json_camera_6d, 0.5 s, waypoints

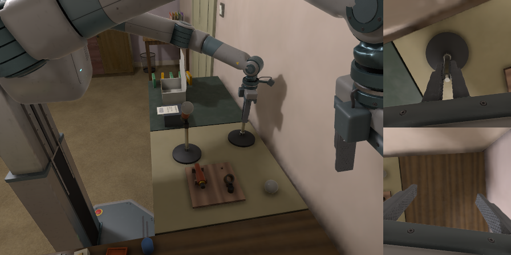R 248 99 314, 29 80 52, -5 55 -83, 128. L 253 -42 1078, 0 81 58, -4 58 -81, 15. Base. Camera 1494, 0 -81 -58
{"right": {"position": [0.248, 0.099, 0.314], "rotation": [0.957, -0.213, -0.197, -0.047, 0.554, -0.831], "gripper": 0.128}, "left": {"position": [0.253, -0.042, 1.078], "rotation": [0.999, 0.023, -0.030, -0.038, 0.581, -0.813], "gripper": 0.015}, "base": [0.000, 0.000, 0.000]}

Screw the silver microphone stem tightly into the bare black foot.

{"right": {"position": [0.248, 0.098, 0.314], "rotation": [0.957, -0.213, -0.196, -0.047, 0.554, -0.831], "gripper": 0.128}, "left": {"position": [0.252, -0.042, 1.079], "rotation": [0.369, 0.542, -0.755, -0.929, 0.216, -0.300], "gripper": 0.000}, "base": [0.000, 0.000, 0.000]}
